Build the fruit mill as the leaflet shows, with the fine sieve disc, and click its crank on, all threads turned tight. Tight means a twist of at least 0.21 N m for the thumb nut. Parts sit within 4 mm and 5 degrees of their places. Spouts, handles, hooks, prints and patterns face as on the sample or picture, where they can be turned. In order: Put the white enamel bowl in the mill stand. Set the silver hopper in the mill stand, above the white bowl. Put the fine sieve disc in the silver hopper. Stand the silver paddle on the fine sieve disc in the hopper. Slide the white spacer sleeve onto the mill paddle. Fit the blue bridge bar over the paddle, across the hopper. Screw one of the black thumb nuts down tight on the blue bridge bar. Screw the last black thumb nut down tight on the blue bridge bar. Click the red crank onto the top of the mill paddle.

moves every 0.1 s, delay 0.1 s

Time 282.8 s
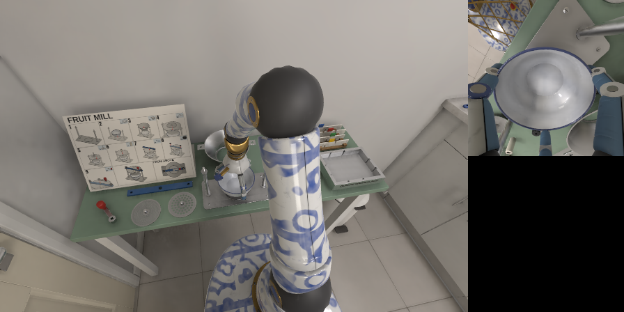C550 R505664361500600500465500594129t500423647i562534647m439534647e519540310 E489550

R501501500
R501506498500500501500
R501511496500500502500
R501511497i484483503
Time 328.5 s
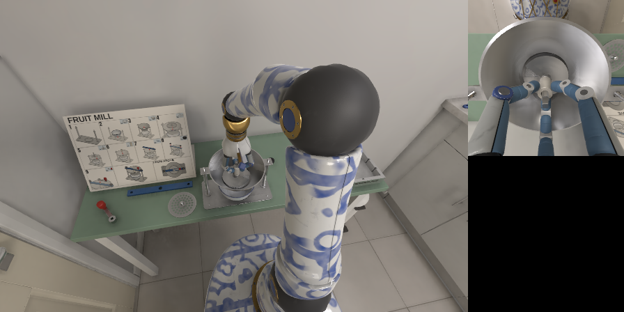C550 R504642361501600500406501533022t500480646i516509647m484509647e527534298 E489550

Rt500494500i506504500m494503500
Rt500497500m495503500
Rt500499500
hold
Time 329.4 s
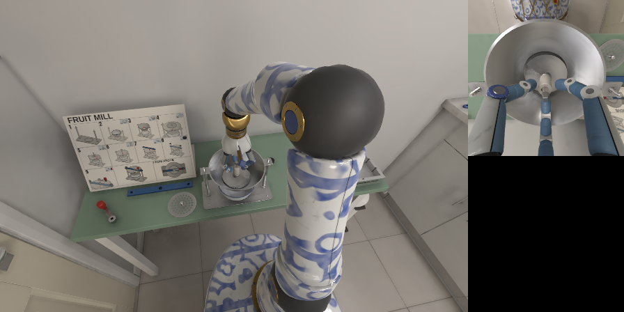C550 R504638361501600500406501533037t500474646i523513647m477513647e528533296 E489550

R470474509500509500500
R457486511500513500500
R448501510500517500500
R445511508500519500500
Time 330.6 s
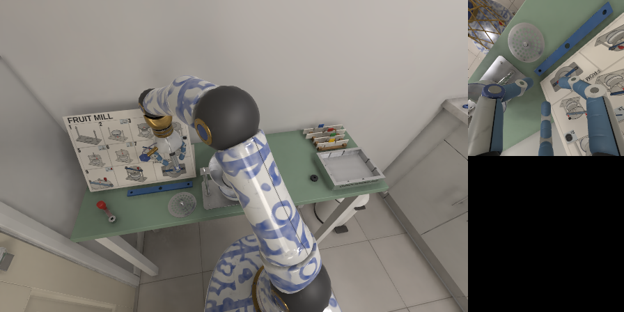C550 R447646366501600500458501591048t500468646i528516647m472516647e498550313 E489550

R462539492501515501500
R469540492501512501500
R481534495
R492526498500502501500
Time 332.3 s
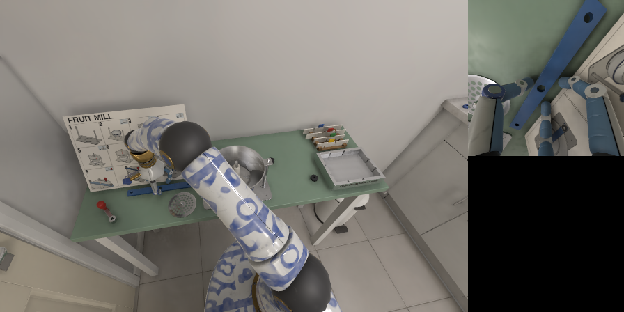C550 R428678364500600500481500598048t500468646i528516646m472516646e479571319 E489550

Rt500502500i498499500m502499500
R501502500500501500500t500505500i496498500m504498500
hold
R500502499t500499500i496498500m504498500
Rt500498500i496498500m504498500
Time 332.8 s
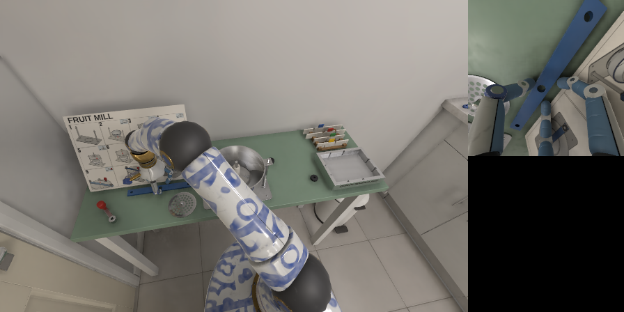C550 R428678364500600501482499598042t500472647i526514646m474515646e479571319 E489550

Ri496498500
Ri496498500m504498500
Ri496498500
Ri496498500m504498500
Ri496498500
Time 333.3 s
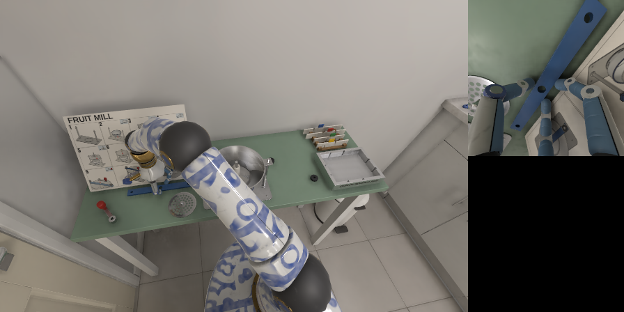C550 R428678364500600501482499598037t500470647i521512646m479512646e479571319 E489550

Ri496498500m504498500
Ri496498500m504498500
Ri496498500m504498500
Ri496498500m504497500
Ri496497500
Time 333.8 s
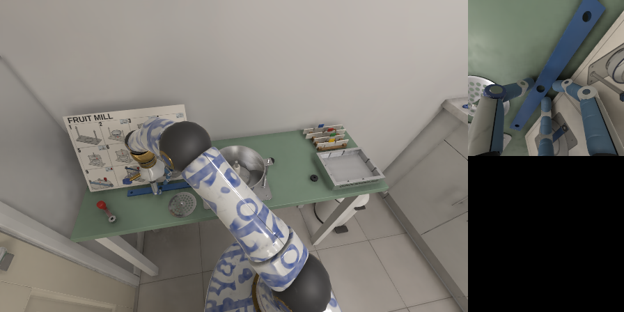C550 R428678364500600501482499598032t500470647i518510646m482511646e479571319 E489550

Ri496497500m504497500
Ri501500500m504497500
Rm504497500
Rm504497500
Rm504497500
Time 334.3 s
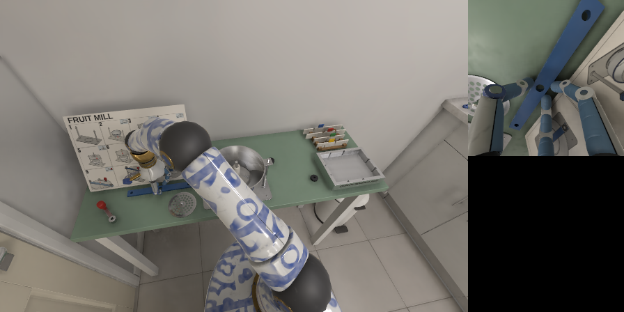C550 R428678364500600501482499598028t500469647i516509647m487509647e479571319 E489550

Rm504497500
Rm505496500
hold
Rm505496499
Rm506496499
Rm506495499
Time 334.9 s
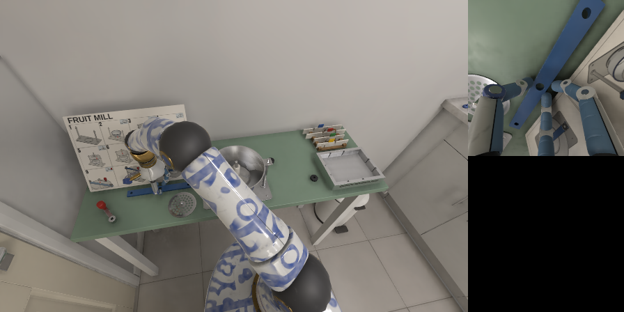C550 R428677364500600501482499598026t500468647i517510647m490507647e479571319 E489550

hold
Rt500511496i489494494m511492492
Rt500521492i478487486m521486482
Rt500528487i471484478m528482473
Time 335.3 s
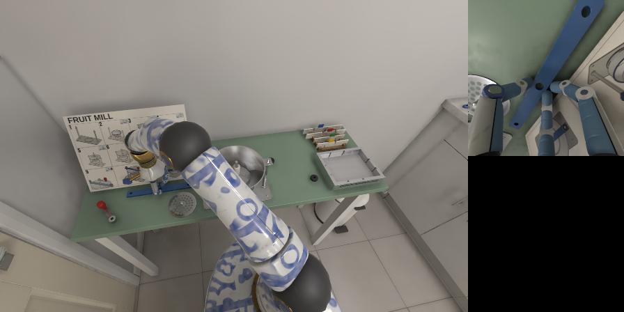C550 R428678364500600500482500598018t500469646i511507644m496506646e479571319 E489550

Ri477486483m524482477
Rt500526489
hold
hold
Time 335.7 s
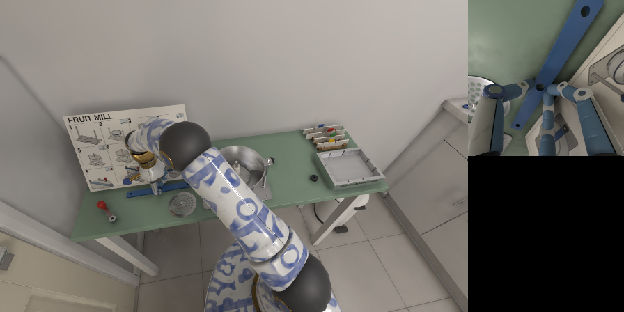C550 R428678364500600500482500598015t500471645i509507643m499506644e479571319 E489550

R501490500
R501477500t500524490
R502461500t500519491i479488484m522483479
R505448500t500521490i479488483m523484478
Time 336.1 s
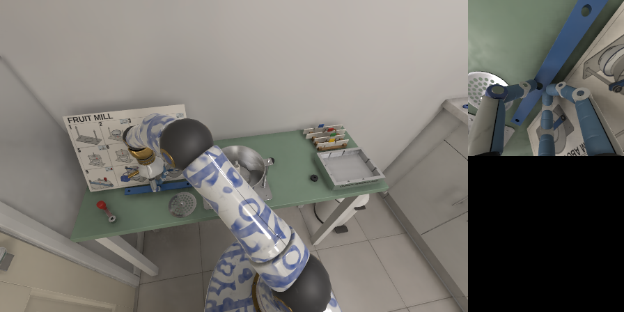C550 R428671363500600500482500598010t500475645i508504643m498504644e481568318 E489550

R511442500
R517443500500499500500m523484478
R526446500
R534451499
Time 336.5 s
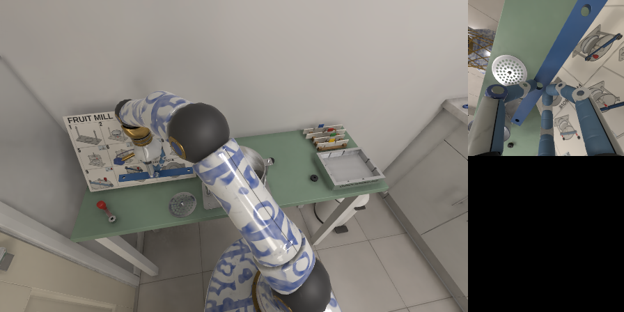C550 R434647364499600501481499598010t500474645i508504642m498504644e489556313 E489550

R542457498
R547462496
R551468494
R554473493
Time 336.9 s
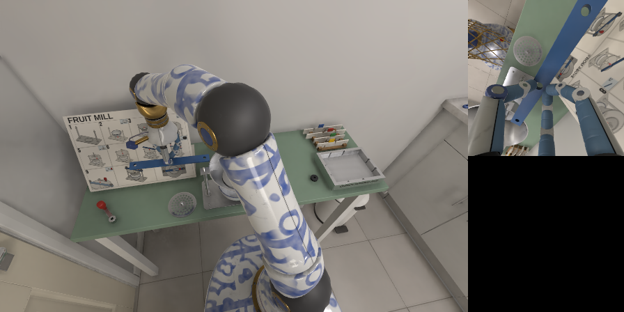C550 R452629363499600501481499598010t500474645i508504642m498504644e502543305 E489550

R555477491
R557481490500500499500
R558487488
R558493487
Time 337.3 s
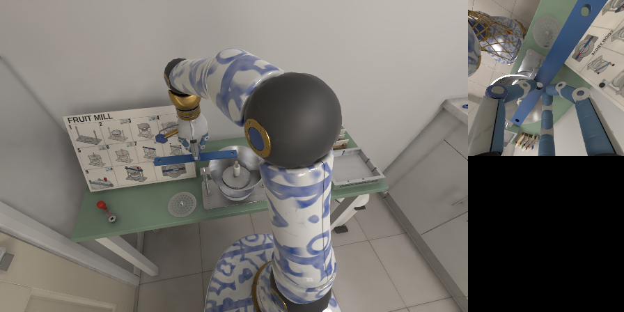C550 R476620359499600502481498598010t500474645i508504642m498504644e517534294 E489550

R555502485
R550511485
R535518489
R519519493
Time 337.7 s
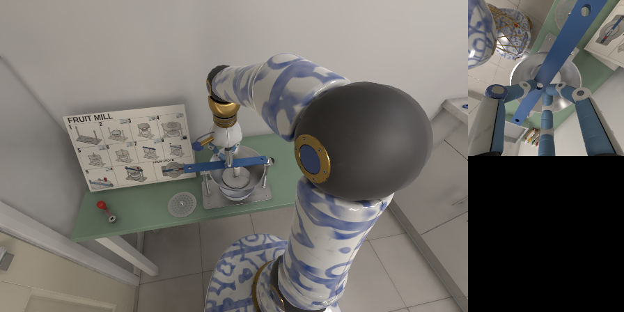C550 R499623353499600501481498598010t500474645i508504642m498504644e527530283 E489550

R507512497
R502504499500500500500
hold
hold
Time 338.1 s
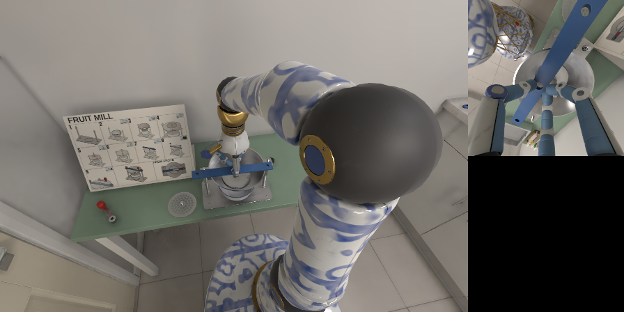C550 R502627351500600501481499598010t500474645i508504642m498504644e529530282 E489550

R502500509499501498500
R503500518498501497500
R504502524497501496500
R505503525497501495500
